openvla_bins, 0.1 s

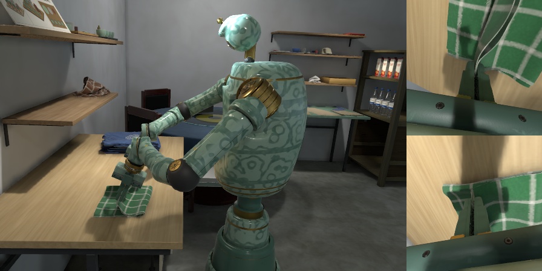R -314 170 1333, -43 88 21, 90 41 13, 3. L -305 225 1132, -43 87 23, 90 41 14, 3. Base. Camera 1397, 5 -96 -26

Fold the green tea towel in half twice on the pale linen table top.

124 130 128 128 130 118 6 124 131 129 128 129 119 4 128 128 128
